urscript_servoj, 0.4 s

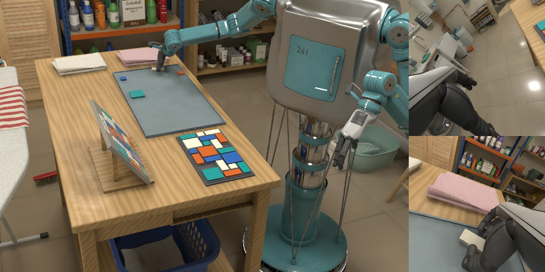R joints -37 39 47 83 13 -74 114, 73 -764 866, 20 -23 -95, -77 -64 0, 19, tips 17 23 107, 17 71 108, 7 43 74. L joints 5 28 -5 144 20 -104 26, 361 252 1006, -3 0 -100, -100 0 3, 96, tips 15 12 123, 21 -106 124, 4 -106 125. Torso joints 391. Base. Camera 1524 619 1782, -67 -51 -54, -62 78 3
servoj([-0.6416, 0.6746, 0.8246, 1.4508, 0.2296, -1.2988, 1.9975]) # right
rq_move(204) # right
set_thumb([0.017, 0.023, 0.107]) # right
set_index([0.017, 0.071, 0.108]) # right
set_middle([0.007, 0.043, 0.074]) # right
servoj([0.0880, 0.4866, -0.0879, 2.5120, 0.3541, -1.8109, 0.4544]) # left
rq_move(0) # left
set_thumb([0.015, 0.012, 0.123]) # left
set_index([0.021, -0.106, 0.124]) # left
set_middle([0.004, -0.106, 0.125]) # left
set_torso([0.391])
set_base([0.000, 0.000, 0.0000])

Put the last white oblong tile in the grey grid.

servoj([-0.6240, 0.6708, 0.8068, 1.4246, 0.2157, -1.2767, 2.0030]) # right
rq_move(230) # right
set_thumb([0.018, 0.028, 0.107]) # right
set_index([0.018, 0.061, 0.108]) # right
set_base([0.000, 0.000, -0.0002])
